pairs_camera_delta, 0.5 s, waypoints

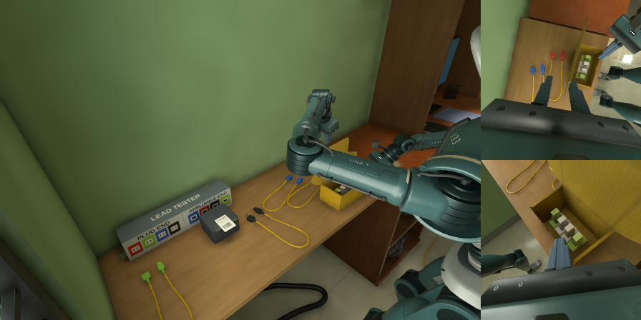R 515 77 1108, -63 69 34, -14 -54 83, 0. L 324 -86 1029, 28 56 78, 63 51 -59, 32. Base. Camera 814, -9 -84 -54

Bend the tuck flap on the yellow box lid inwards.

R: position x=+0 y=+0 z=-2 rotation rx=-0.1 ry=+0.3 rz=-0.1 grip=+1 | L: position x=+13 y=+13 z=-1 rotation rx=-6.5 ry=+4.7 rz=-1.2 | base forward=+0 left=+0 turn_left=+0.0
